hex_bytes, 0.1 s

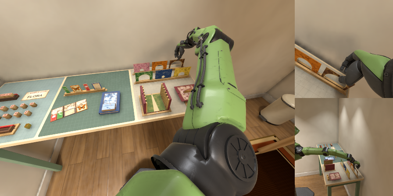R 230 401 757, -7 100 7, -20 -8 98, 19, tips 15 30 124, 24 63 125, 6 63 126, -10 40 66. Base. Head -43 49. Camera 512, 0 76 65, 100 0 0

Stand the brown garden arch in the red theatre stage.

800800800800800800CEF800800800800800800800800800800800800800800800800800
